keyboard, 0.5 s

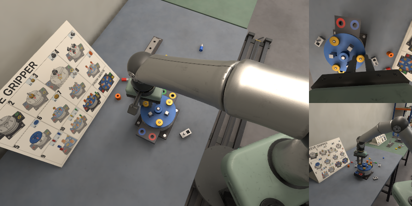R -27 585 250, 0 100 0, -97 0 24, 24. Base. Camera 686, 1 92 39, 100 -1 0

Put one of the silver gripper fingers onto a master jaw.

> e37 x24
